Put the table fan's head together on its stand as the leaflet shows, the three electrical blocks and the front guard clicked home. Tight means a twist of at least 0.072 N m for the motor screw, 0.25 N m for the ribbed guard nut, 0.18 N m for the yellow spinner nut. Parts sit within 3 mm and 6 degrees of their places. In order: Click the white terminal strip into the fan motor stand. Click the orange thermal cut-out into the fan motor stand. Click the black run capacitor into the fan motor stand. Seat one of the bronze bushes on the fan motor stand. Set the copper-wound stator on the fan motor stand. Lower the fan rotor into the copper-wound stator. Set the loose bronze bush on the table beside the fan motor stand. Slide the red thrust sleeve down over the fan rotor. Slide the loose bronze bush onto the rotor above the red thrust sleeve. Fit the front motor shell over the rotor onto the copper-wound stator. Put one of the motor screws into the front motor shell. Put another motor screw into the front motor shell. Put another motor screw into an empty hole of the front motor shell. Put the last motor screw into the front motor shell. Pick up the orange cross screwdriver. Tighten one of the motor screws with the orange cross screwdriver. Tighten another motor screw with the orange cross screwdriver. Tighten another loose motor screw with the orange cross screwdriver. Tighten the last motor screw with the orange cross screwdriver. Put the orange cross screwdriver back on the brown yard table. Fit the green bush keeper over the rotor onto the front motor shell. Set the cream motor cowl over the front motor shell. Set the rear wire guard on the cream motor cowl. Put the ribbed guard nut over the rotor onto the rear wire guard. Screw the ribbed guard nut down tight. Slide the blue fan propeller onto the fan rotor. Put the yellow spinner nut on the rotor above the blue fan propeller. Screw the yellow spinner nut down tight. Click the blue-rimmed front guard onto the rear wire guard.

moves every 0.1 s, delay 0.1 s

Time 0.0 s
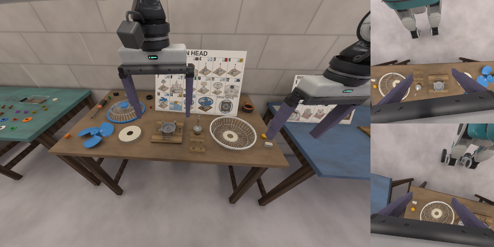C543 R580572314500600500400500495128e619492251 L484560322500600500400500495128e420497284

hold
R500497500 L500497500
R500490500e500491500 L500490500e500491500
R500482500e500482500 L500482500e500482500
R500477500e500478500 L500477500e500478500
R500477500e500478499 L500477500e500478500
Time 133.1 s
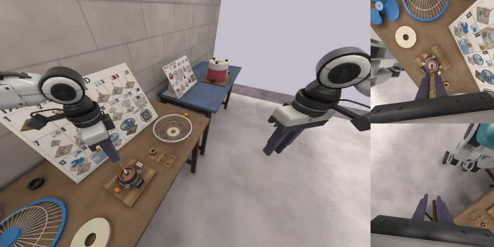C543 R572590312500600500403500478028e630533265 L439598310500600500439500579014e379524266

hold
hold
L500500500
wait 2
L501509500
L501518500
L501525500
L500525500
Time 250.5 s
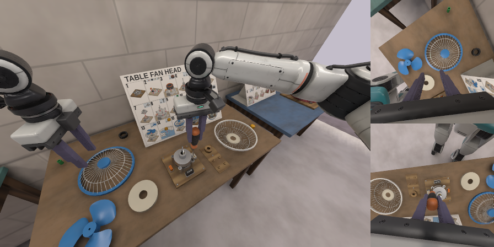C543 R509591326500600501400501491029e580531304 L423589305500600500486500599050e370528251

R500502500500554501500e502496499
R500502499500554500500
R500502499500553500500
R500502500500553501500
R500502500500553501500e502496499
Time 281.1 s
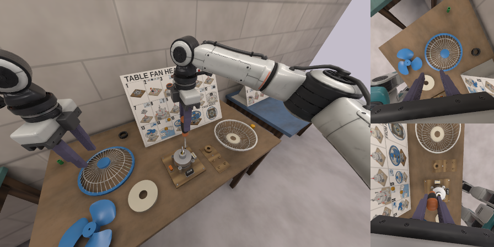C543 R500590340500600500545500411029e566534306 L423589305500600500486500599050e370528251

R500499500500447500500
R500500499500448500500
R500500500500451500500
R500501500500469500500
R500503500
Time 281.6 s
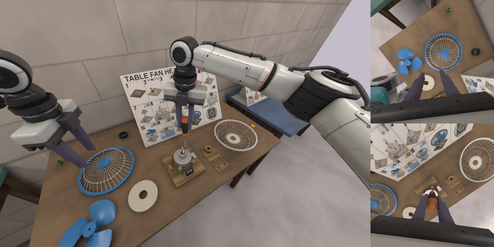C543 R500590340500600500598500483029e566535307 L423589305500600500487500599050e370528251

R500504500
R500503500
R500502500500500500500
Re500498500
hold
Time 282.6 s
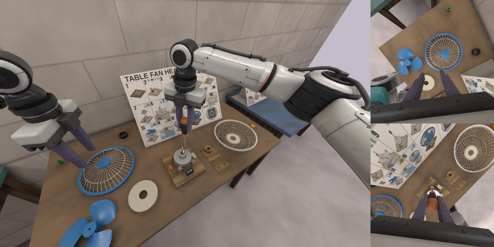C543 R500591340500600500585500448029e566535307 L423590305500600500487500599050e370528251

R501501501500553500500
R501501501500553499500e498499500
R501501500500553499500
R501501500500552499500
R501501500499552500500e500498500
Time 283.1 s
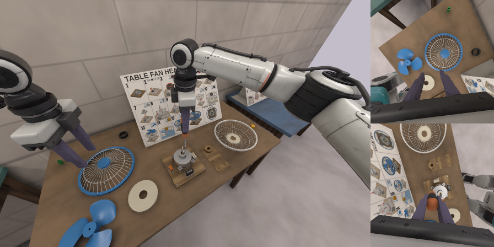C543 R500591340500600501502501400029e566535307 L423589305501600500486500599050e370528251

R501501500499553500500
R501501500500553499500
R501501500500553499500
R501501500499552499500e498500500
R501501500499552500500
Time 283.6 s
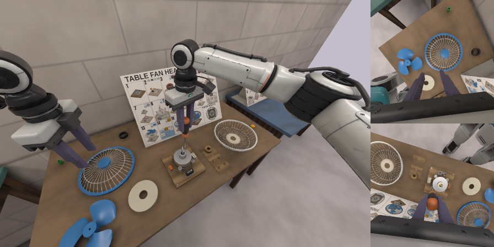C543 R500591341499600500413500452029e566535307 L423590305500600500487500599050e370528251

R501501499500553499500e499498500
R501501499500553499500
R501501499499552500500
R501501499499553500500e500498500
R500501499499553499500
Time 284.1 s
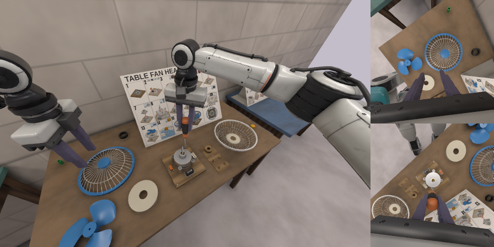C543 R500591340499600500407499538029e567535307 L423590305500600500487500599050e370528251

R500501499499552499500
R500501499499552499500
R500501499499553500500e499498500
R500501499500553500500
R500501499500549500500
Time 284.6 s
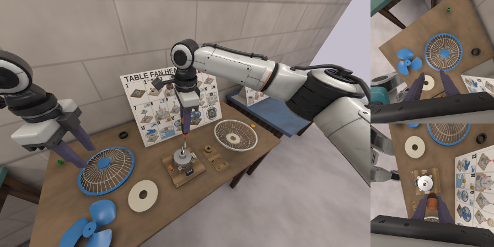C543 R500591340500600500481500598029e567534306 L423589305500600500487500599050e370528251

R500498500499530500500
R500495500499507500500
R500495500500480499500
R500497500500458500500
R500499500500449500500e500498500
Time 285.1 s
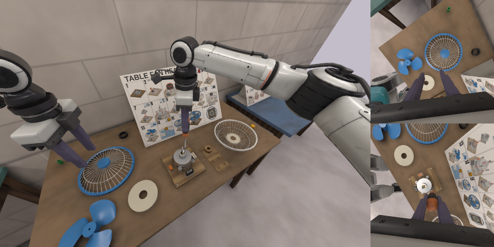C543 R500590340500600500485500599029e566534307 L423589305500600500486500599050e370528251

R501500500500448500500
R500500500500448500500
R500500500500448500500
R500500501500447500500e499498500
R500500501500447500500
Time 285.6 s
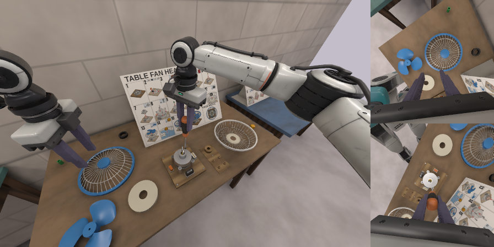C543 R500590340500600500414500551029e566534306 L423589305500600500487500599050e370528251

R500499500500448500500
R500499500500448500500
R500500500500447500500
R500500501500447500500e499497500
R500500501501448500500
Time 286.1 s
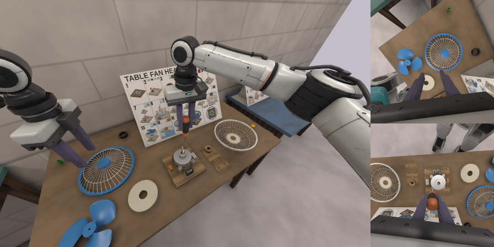C543 R500590340500600499410500456029e566534306 L423589305500600500486500599050e370528251

R499499500501448500500
R500500499500447500500
R500500500500447500500
R500500501500448500500e500499500
R499499500500448500500
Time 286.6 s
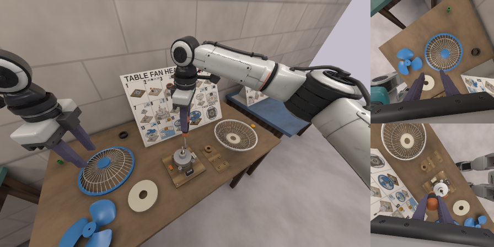C543 R500590340500600500487500401029e566535306 L423589305500600500487500599050e370528251

R499499500500448500500
R500500500500447500500
R500500500500447500500e499497500
R499500499501448500500
R499499499501448500500
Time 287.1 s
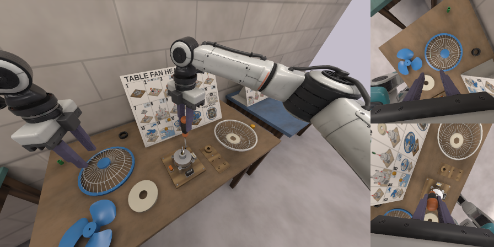C543 R500590340500600500576500434029e566534307 L423590305500600500486500599050e370528251

R500500500500451500500
R500502500500469500500
R500503500500489500500
R500503500
R500503500
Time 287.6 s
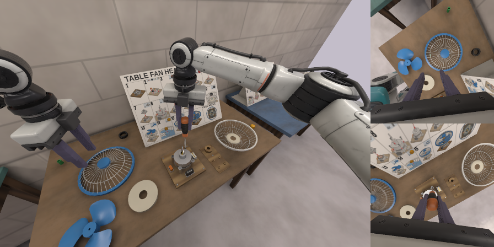C543 R500591340500600500599500486029e566535307 L423589305500600500486500599050e370528251

R500503500
hold
hold
R501501500500522500500e501498500
R501501500500544500500
R501501501500552500500
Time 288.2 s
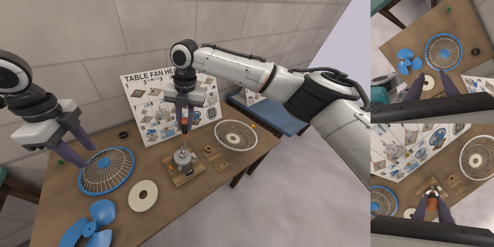C543 R500591340500600500589500455029e566535307 L423590305500600500487500599050e370528251

R500501501500552500500e499498500
R500501500500552499500
R501501500500553499500
R501501500500553500500
R501501500500553500500
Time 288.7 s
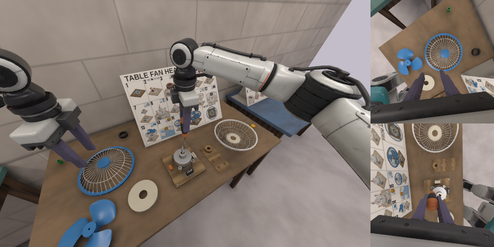C543 R500591340500600500521500402029e566535307 L423589305501600500487500599050e370528251

R501501500499552500500e500499500
R501501500499552499500
R501501500499552499500
R501501500500553499500e499500500
R501501500500553500500
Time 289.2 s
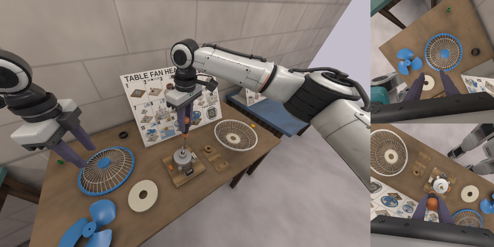C543 R500591341500600500424500436029e566535307 L423589305500600500487500599050e370528251

R501501500500552500500e500497500
R501501499499552499500
R501501499499553499500
R501501499499553499500
R501501499499552500500
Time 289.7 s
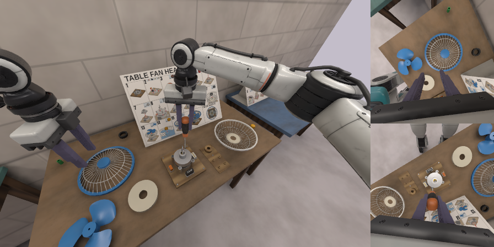C543 R500591340500600500402500519029e567535306 L423589305501600500486500599050e370528251

R501501499499552500500e501498500
R500501499499552499500
R500501499499553499500
R500501499499553499500
R500501499500552500500e500499500
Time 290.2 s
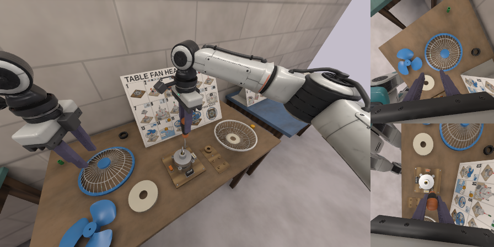C543 R500592340500600500462500592029e567535307 L423590305500600500487500599050e370528251

R500501499500549500500
R500498500499531500500
R500495500499507499500
R500495499500479499500
R500497500500458500500e499497500
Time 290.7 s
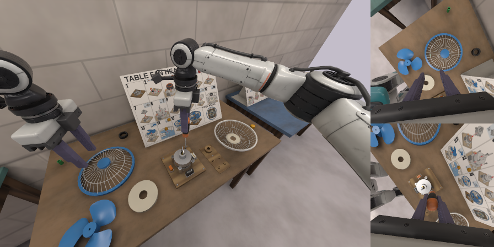C543 R500590340500600500511500599029e566535306 L423590305500600500486500599050e370528251

R500499501500449500500
R500499501500448500500
R500500500500448500500
R500500500500448500500e500498500
R500500500500448500500
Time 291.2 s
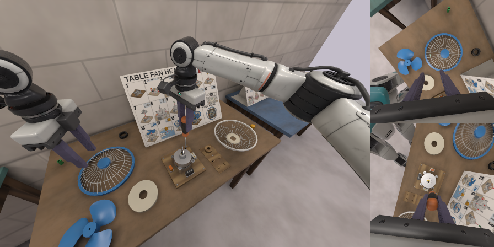C543 R500590340500600500426500567029e566535307 L423589305500600500486500599050e370528251

R500499501500447500500
R501500500500447500500
R500500500500448500500
R500500501500448500500e499496500
R499500501500447500500
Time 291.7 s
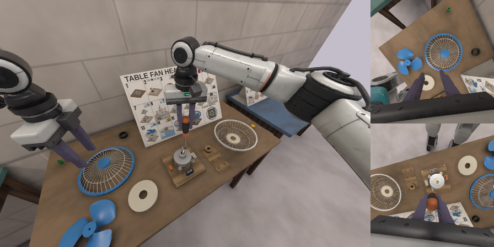C543 R500590340500600500406500466029e566534306 L423589305500600500487500599050e370528251

R499499500500447500500
R500500499500448499500
R500500500500448500500
R499500500500447500500e499500500
R500500500500447500500
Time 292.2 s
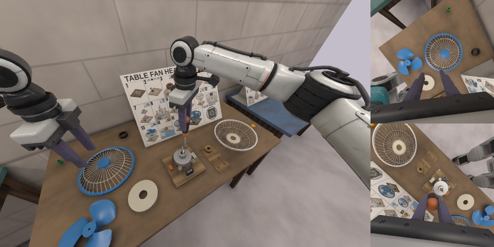C543 R500590340500600500468500405029e566535307 L423589305500600500487500599050e370528251

R500499500501448500500
R500499500500448500500e500499500
R500500500500447500500
R499500500500447500500
R499500500500448500500e501497499
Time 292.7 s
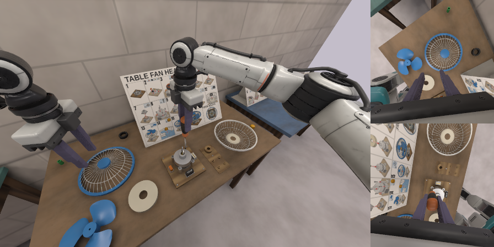C543 R500590340500600500562500421029e566535307 L423590305500600500487500599050e370528251

R500500500500448500500
R500500499500451500500
R500501499500469500500
R500503500
R500503500
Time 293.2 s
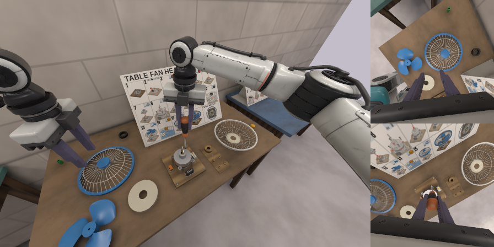C543 R500590340500600500599500486029e566535307 L423589305500600500486500599050e370528251

R500503500
R500502500500500500500
hold
hold
R500501500500522500500
R500501500500544500500
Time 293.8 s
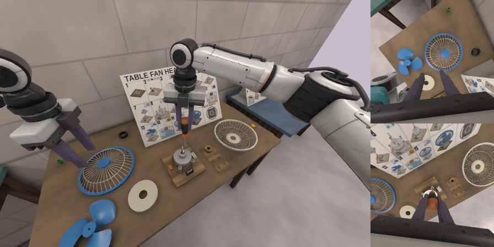C543 R500591340500600500599500486029e566535307 L423589305500600500487500599050e370528251

R501501501500552500500e501499500
R501501501500552500500
R501501501500552500500
R501501500500552499500e498498500
R501501500500553499500
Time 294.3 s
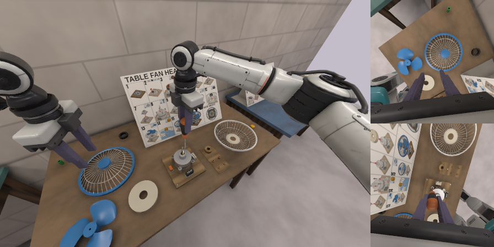C543 R500592341499600500550500413029e566537307 L423590305500600500487500599050e370528251

R501501500500553499500
R501501500500552500500
R501501500499552500500e500499500
R501501500499553500500
R501501500499553499500
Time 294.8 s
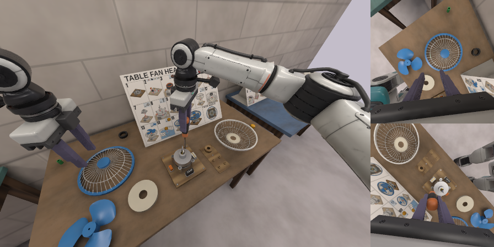C543 R500591341499600500455500411029e566535307 L423589305500600500487500599050e370528251

R501501500500552499500
R501501499500552499500e499500500
R501501499500553500500
R501501500499553500500e500498500
R501501500499552500500
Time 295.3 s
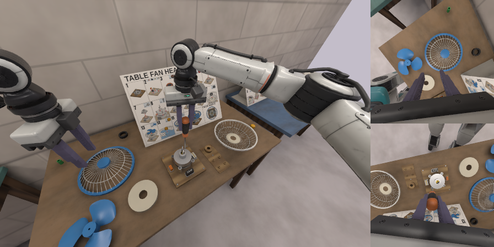C543 R500591340499600501401500489029e567536307 L423589305500600500487500599050e370528251

R500501499499552499500
R500501499500553499500
R500501499500553499500e498500500
R501501499499552500500
R501501500499552500500e500498500
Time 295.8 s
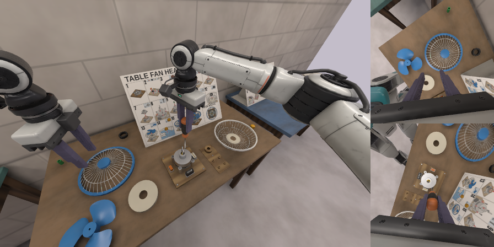C543 R500591340500600501436499577029e566536307 L423590305500600500487500599050e370528251

R500501499499553500500
R500501499500549499500
R500498499500530499500
R500495500499507500500
R501495500499480500500
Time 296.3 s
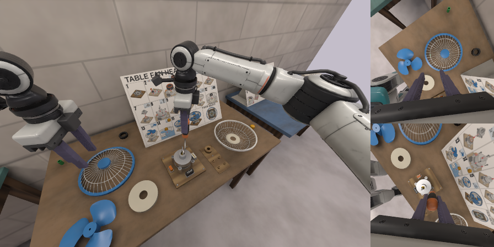C543 R500592340500600500516500599029e566536307 L423590305500600500487500599050e370528251

R500497500500458500500e499497500
R500499500500449500500
R500499501500448500500
R500500501500448500500e499497500
R500500500500448500500
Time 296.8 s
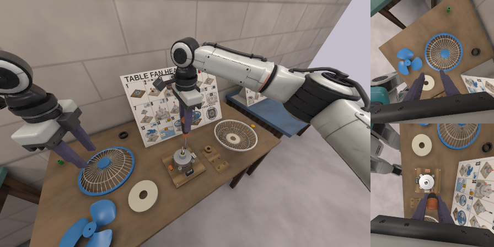C543 R500590340500600500448500586029e566535307 L423590305500600500486500599050e370528251

R500499500500447500500
R500499500500447500500
R500500501500448500500
R500500501500448500500e499497500
R500500500500447500500
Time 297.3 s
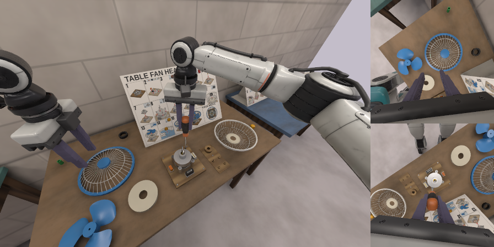C543 R500590340500600500400500494029e566535307 L423589305500600500487500599050e370528251

R500499500500447500500
R499500500500448500500
R499500500500448500500
R500500500500447500500e500497500
R500500500500447500500
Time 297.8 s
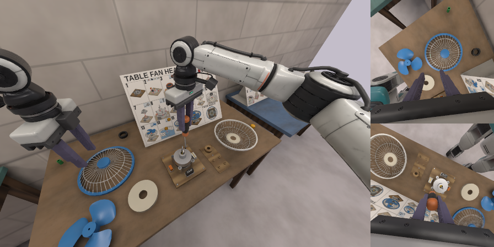C543 R500590340500600500442500419029e566535307 L423589305500600500486500599050e370528251

R500499500500448500500
R499500500500448500500
R499500500500447500500
R500500499500447500500e501499500
R500500499500448500500
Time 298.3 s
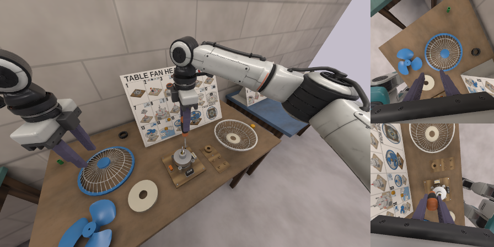C543 R500590341500600500536500407029e565535307 L423589305500600500487500599050e370528251

R500500500500448500500
R500500500500447500500
R500500500500451501500e502498500
R500501500500470501500
R500502500500489500500
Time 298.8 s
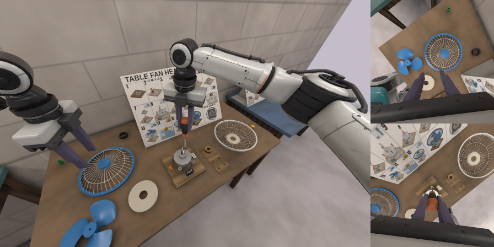C543 R500591340500600500598500482029e566536307 L423590305500600500487500599050e370528251

R500504500
R500504500
hold
hold
R500501500500522500500
